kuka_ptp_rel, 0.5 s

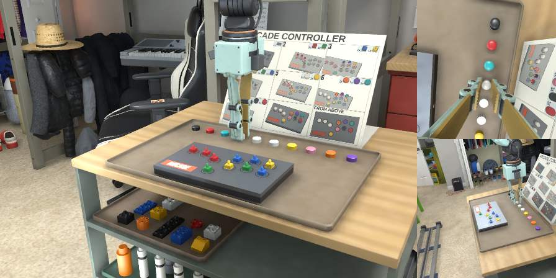R joints -14 63 73 0 44 -75, 958 238 31, 0 0 -100, 100 -1 0, 23. Torso joints 150. Camera 35 -286 418, 77 53 -36, 55 -83 -4

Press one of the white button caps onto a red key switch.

PTP_REL {A1 -0.46, A2 -4.36, A3 3.99, A4 -0.02, A5 0.36, A6 0.47}
GRIP(0.0)
